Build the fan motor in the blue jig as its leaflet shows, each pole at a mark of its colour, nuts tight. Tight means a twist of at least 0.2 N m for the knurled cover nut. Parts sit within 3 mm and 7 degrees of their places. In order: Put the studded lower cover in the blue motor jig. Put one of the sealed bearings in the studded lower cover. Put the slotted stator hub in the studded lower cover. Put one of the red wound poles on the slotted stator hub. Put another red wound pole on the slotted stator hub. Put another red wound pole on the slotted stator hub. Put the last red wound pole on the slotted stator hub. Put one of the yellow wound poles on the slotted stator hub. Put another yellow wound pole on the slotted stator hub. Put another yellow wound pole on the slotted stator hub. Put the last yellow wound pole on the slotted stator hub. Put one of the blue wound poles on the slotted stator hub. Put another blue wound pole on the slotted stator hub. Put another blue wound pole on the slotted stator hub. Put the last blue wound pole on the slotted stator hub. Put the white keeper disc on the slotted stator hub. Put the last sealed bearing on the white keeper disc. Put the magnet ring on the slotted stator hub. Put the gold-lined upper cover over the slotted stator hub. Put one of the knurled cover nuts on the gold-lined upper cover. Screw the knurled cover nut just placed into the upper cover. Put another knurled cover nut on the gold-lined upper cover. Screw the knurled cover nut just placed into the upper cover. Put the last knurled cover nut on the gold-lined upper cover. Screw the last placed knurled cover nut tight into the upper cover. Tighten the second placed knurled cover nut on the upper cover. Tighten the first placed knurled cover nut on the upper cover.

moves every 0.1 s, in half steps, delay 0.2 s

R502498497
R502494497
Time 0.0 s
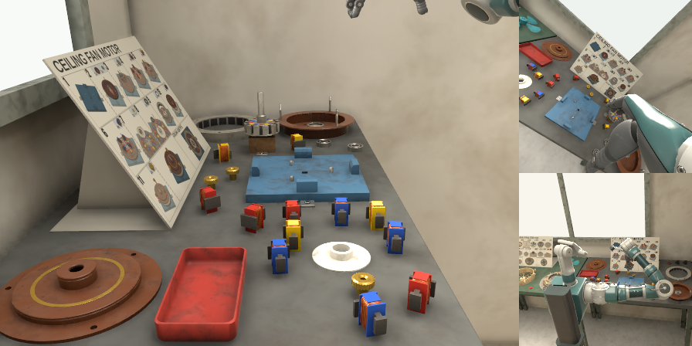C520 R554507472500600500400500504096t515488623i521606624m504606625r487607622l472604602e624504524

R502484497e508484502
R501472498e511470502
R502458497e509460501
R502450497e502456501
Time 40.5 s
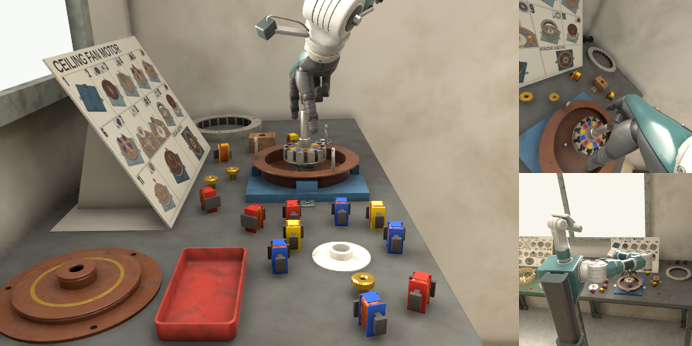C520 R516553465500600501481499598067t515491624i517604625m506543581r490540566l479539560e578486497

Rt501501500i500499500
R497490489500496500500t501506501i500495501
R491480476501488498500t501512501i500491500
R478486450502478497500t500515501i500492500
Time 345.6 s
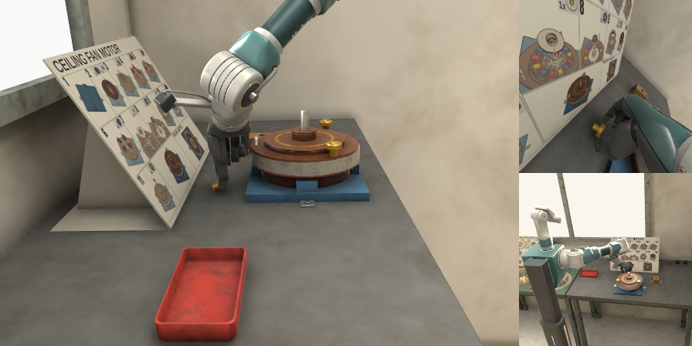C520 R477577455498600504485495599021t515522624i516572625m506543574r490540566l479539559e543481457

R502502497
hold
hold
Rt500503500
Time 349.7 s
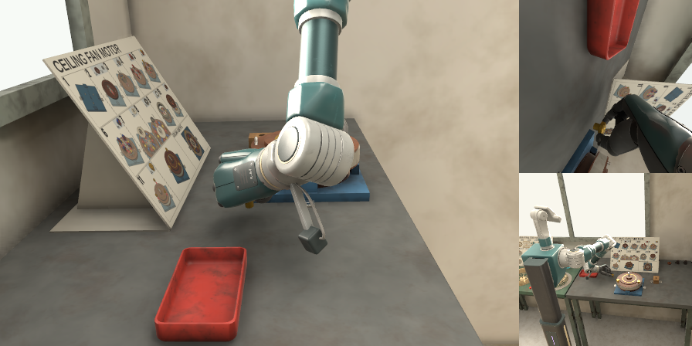C520 R490574424509547588401515502009t515532624i515566625m507545563r490542556l478542551e526481430

R501510498
R502510497
R504510498
R504510498
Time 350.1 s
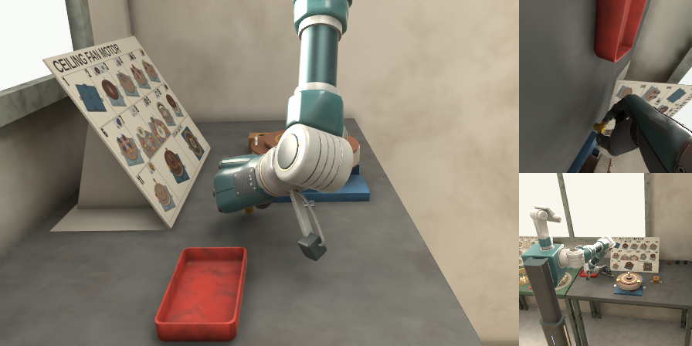C520 R490576424509547588401515502009t515532624i515566625m507545563r490542556l478542551e526483429

R501508498
R501504498
R503498499
hold
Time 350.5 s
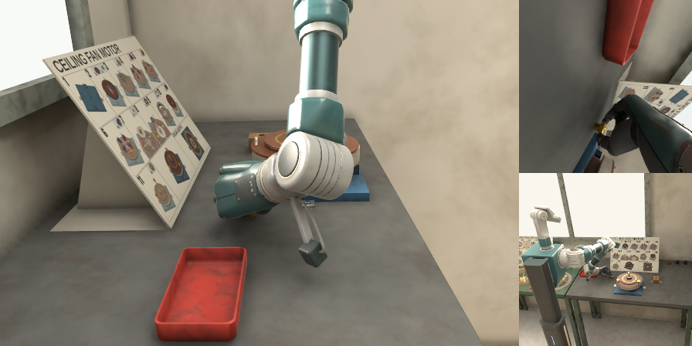C520 R490578424509547588401515502009t514531624i515565625m507545563r490542556l478542551e526484429

hold
hold
hold
hold
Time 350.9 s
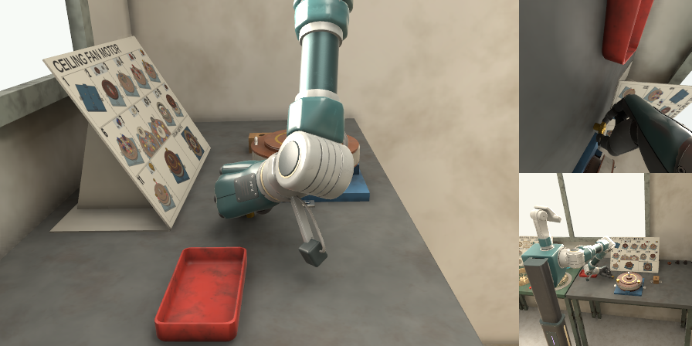C520 R490578424509547588401515502009t515531624i515565625m507545563r490542556l478542551e526484429

Rt501510497i502490497
Rt500504499i500496499
Rt500499500i500501500
Rt500499500i500501500
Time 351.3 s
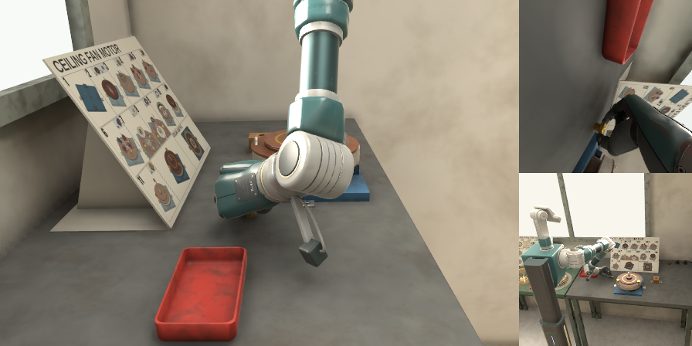C520 R490578424509547588401515502009t515531624i516566625m507545563r490542556l478542551e526484429

Rt500498500i500502500
Rt500498500i500502500
Rt500494500i500505500m500500501r500500501l500500501
Rt500492500i500506500m500499505r500500503l500499504
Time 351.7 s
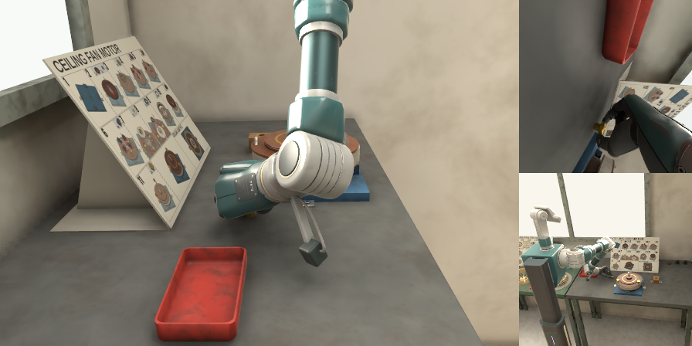C520 R490578424509547588401515502012t515529624i515568625m507545563r490542556l478542551e526484429

Ri500503500m500500506r500499504l500499503
Ri500501500m500500506r500498507l501498505
Rm500500506r500500504l501500503
Rr500500504l500500503
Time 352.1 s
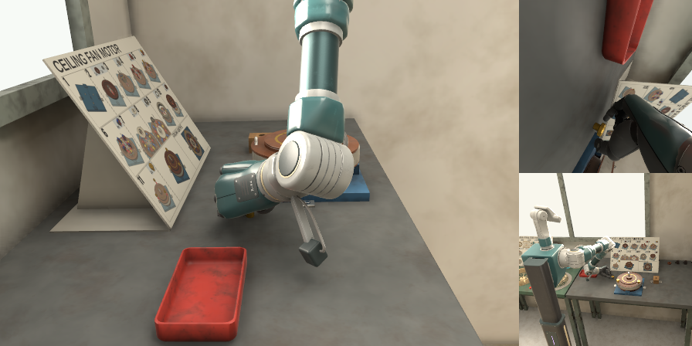C520 R490578424509547588401515502022t514521624i515573625m507544569r490541560l478540554e526484429

Rm500500503r500500502l500500502
Rr500500502
Rr500500502
R501498498r500499501l501500501
R501490498m500500501r500499501
R501480498
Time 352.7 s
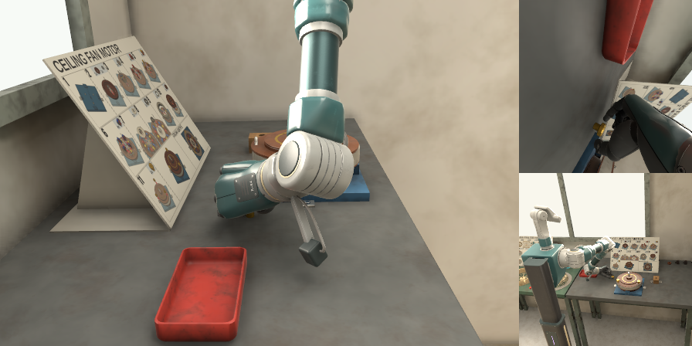C520 R490578424509547588401515502023t514521624i515573625m507544574r490541565l478540558e526484429

R503470499l500499501
R503466499
R501464498
R501468498
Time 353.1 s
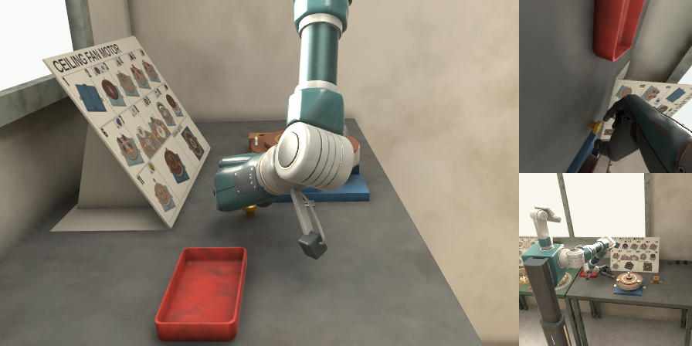C520 R490574424509547588401515502023t514521624i515573625m507544574r490540566l479540559e526481430

R501480498
hold
hold
hold
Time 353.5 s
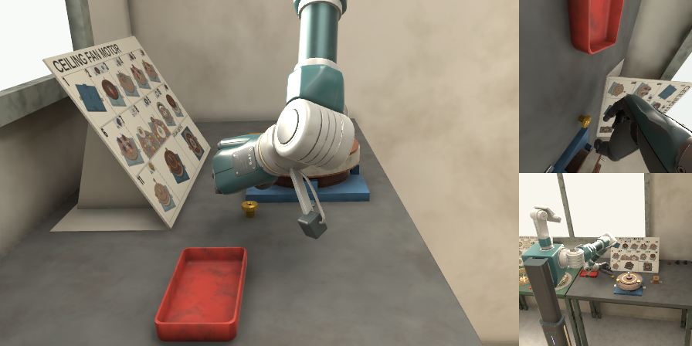C520 R490568424509547588401515502023t514521624i515573625m507544574r490540566l478539560e526477432

Rt500497501i500505501m499500503
Rt500487502i502513502m499500518
Rt500476501i502523501m498519540
Rt501472498i506526498m498550546
Rt501479497i506518498m501560531
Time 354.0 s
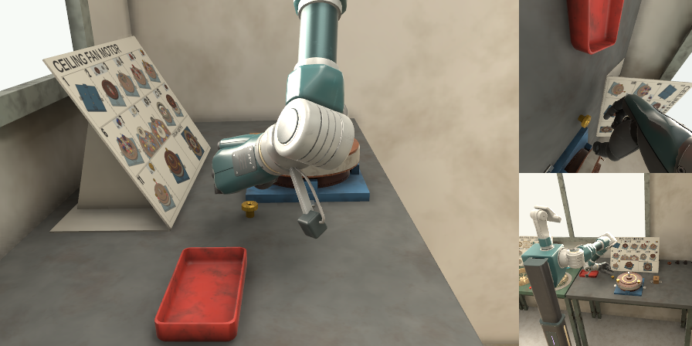C520 R490568424509547588401515502042t514508626i517586627m505545594r490540566l478539560e526477432

Ri506510498m502537511
Rm502521500
hold
hold
